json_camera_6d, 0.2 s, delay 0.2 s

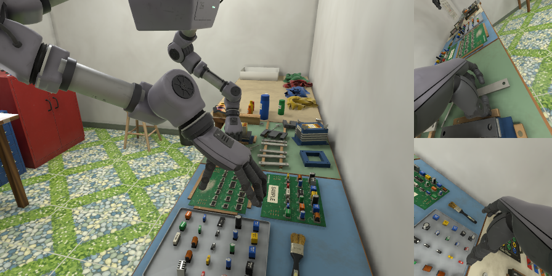R 48 104 554, 2 92 40, 96 9 -25, 96, tips 15 -12 123, 26 105 124, 5 106 125, -16 106 122, -40 102 103. L 101 40 1245, 1 92 39, 4 -39 92, 16, tips 16 -25 108, 23 -68 110, 5 -44 74, -11 -40 66, -27 -38 60. Base. Camera 1316, -2 -92 -40
{"right": {"position": [0.048, 0.104, 0.554], "rotation": [0.270, -0.385, 0.883, 0.963, 0.092, -0.254], "gripper": 0.096, "thumb": [0.015, -0.012, 0.123], "index": [0.026, 0.105, 0.124], "middle": [0.005, 0.106, 0.125], "ring": [-0.016, 0.106, 0.122], "little": [-0.040, 0.102, 0.103]}, "left": {"position": [0.101, 0.040, 1.245], "rotation": [-0.999, -0.004, 0.038, 0.037, -0.387, 0.921], "gripper": 0.016, "thumb": [0.016, -0.025, 0.108], "index": [0.023, -0.068, 0.110], "middle": [0.005, -0.044, 0.074], "ring": [-0.011, -0.040, 0.066], "little": [-0.027, -0.038, 0.060]}, "base": [0.000, 0.000, 0.000]}

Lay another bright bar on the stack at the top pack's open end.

{"right": {"position": [0.048, 0.104, 0.554], "rotation": [0.270, -0.384, 0.883, 0.963, 0.092, -0.254], "gripper": 0.096, "thumb": [0.015, -0.012, 0.123], "index": [0.026, 0.105, 0.124], "middle": [0.005, 0.106, 0.125], "ring": [-0.016, 0.106, 0.122], "little": [-0.040, 0.102, 0.103]}, "left": {"position": [0.101, 0.046, 1.248], "rotation": [-0.999, -0.007, 0.040, 0.039, -0.365, 0.930], "gripper": 0.007, "thumb": [0.015, -0.029, 0.109], "index": [0.022, -0.059, 0.110], "middle": [0.005, -0.044, 0.074], "ring": [-0.011, -0.040, 0.065], "little": [-0.027, -0.038, 0.059]}, "base": [0.000, 0.000, 0.000]}
